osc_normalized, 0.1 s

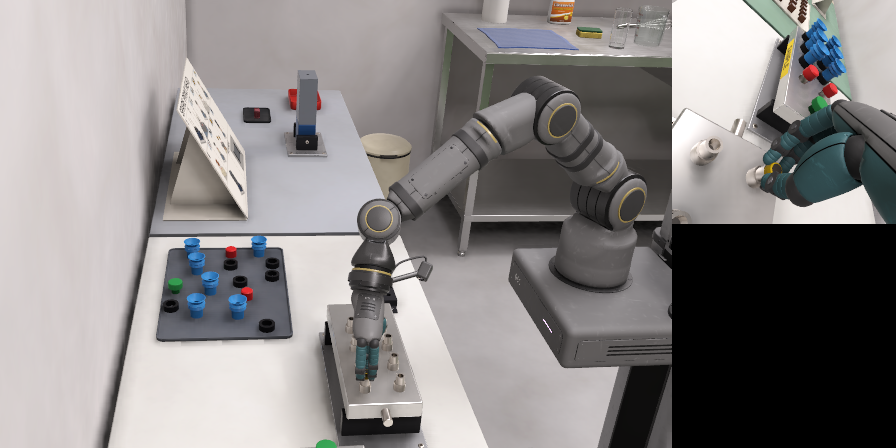R 521 270 110, 1 1 -100, 31 95 1, 5, tips 12 30 104, 21 47 105, 6 49 104. Base. Camera 720 1181 812, -14 -88 -45, -99 13 5

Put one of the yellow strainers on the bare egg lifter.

[0.000, 0.000, 0.007, 0.000, 0.000, 0.000, 0.75, 0.000, 0.000, 0.000, 0.000, 0.000, 0.000, 0.000, 0.000, 0.000, 0.000, 0.000, 0.000]
